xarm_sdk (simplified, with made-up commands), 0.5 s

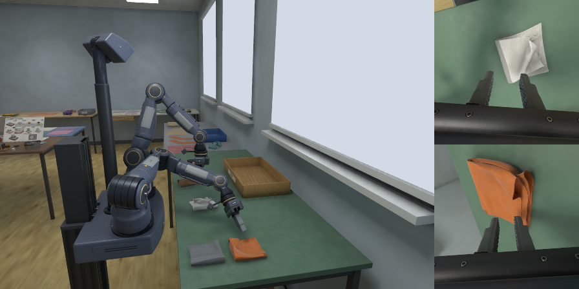R 502 -148 60, 30 -63 -72, 0 75 -66, 22. L 372 185 171, -3 -10 -99, 30 95 -10, 38. Base. Camera 198 -1098 688, 19 95 -25, 98 -20 0
right.set_servo_cartesian([502.0, -148.2, 60.4, -137.3, 12.8, -168.5])
right.set_gripper_position(167)
left.set_servo_cartesian([372.5, 185.2, 171.3, -174.2, 0.1, 162.6])
left.set_gripper_position(296)
base.move(0.0, 0.0, 0.0)

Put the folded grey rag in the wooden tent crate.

right.set_servo_cartesian([505.1, -161.8, 80.2, -147.6, 10.2, -168.7])
right.set_gripper_position(229)
left.set_servo_cartesian([372.4, 185.1, 171.4, -174.2, 0.1, 162.6])
left.set_gripper_position(300)
